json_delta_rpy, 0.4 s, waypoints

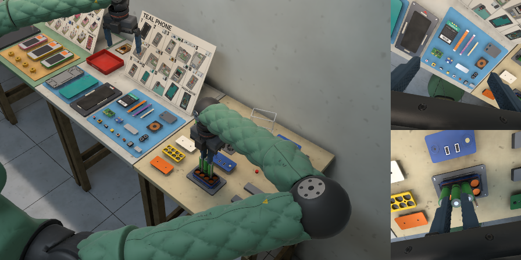R 611 -360 901, 0 0 -100, -36 -93 0, 17. L 846 57 1096, 0 0 -100, 0 -100 0, 110. Camera -188 -636 1882, 66 26 -71, 37 -93 0

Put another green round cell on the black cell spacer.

{"right": {"position": {"x": -0.1, "y": -0.3, "z": 0.2}, "rotation": {"roll": 0.0, "pitch": 0.1, "yaw": 0.0}, "grip": 0.29}, "left": {"position": {"x": 0.0, "y": -0.1, "z": -0.1}, "rotation": {"roll": -0.1, "pitch": 0.0, "yaw": 0.0}}}
